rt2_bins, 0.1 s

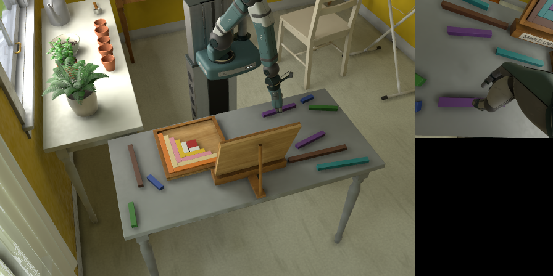R 363 189 825, -32 43 -84, 76 -41 -50, 20, tips 15 22 124, 16 71 125, 6 44 75. Base. Camera 1689 -665 2216, -66 22 -72, 37 93 -5

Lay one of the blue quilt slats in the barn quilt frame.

0 123 150 127 132 117 150 201 128 128 128 128 128 128 128 128 128 128 128 128
